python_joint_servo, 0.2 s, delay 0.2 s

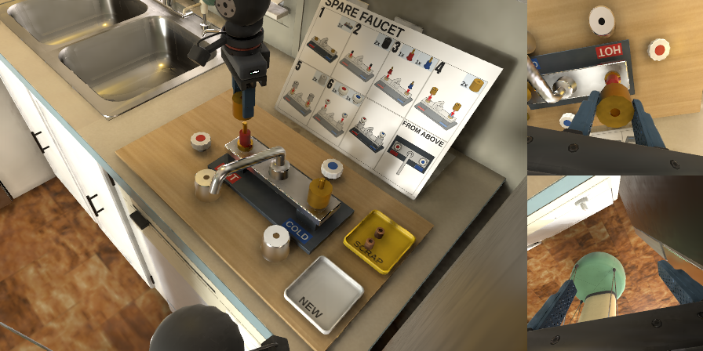R joints -7 27 -11 132 28 -115 29, 468 -276 981, 0 0 -100, 0 -100 0, 110. L joints 86 38 -104 104 -98 74 57, 746 123 1098, 0 0 -100, 17 98 0, 42. Torso joints 943. Base. Camera 451 -398 1575, 37 54 -75, 85 -53 3
right.servo_j([-0.129, 0.479, -0.197, 2.303, 0.484, -2.009, 0.504])
right.gripper.move(0.110)
left.servo_j([1.496, 0.670, -1.821, 1.812, -1.711, 1.295, 0.996])
left.gripper.move(0.042)
torso.move(0.943)
base.move(0.000, 0.000, 0.000)

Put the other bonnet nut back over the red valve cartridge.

right.servo_j([-0.130, 0.479, -0.198, 2.302, 0.483, -2.007, 0.504])
left.servo_j([1.424, 0.651, -1.798, 1.779, -1.766, 1.286, 1.869])
left.gripper.move(0.031)
torso.move(0.944)
